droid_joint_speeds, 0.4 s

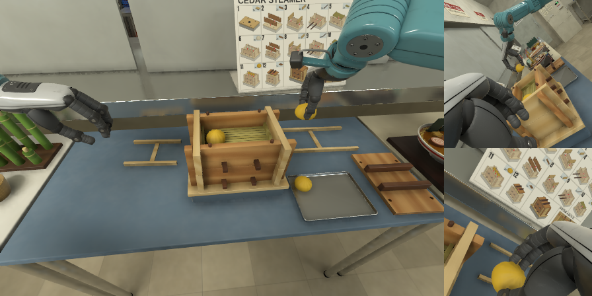R joints 124 51 -100 110 71 -84 77, 554 -254 244, -1 0 -100, 95 -31 -1, 34, tips 15 22 125, 23 72 125, 7 72 125. L joints 89 67 -65 101 134 -63 -52, 484 214 257, 7 -40 -92, -17 90 -40, 23, tips 15 -28 125, 24 -66 125, 6 -66 125. Torso joints 242. Base. Head -5 45. Camera 177 -8 499, 71 -7 -70, -9 -100 0

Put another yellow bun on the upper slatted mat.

[-0.03, -0.94, 0.04, -0.36, 0.11, -0.40, 0.86, 0.80, 0.000, 0.000, 0.000, 0.000, 0.000, 0.000, 0.000, 0.000, 0.000, 0.01, 0.00, 0.00, 0.01, 0.00, 0.00, 0.01, 0.76, 0.000, 0.000, 0.000, 0.000, 0.000, 0.000, 0.000, 0.000, 0.000, -0.004, 0.000, 0.000, 0.000, 0.00, 0.00]
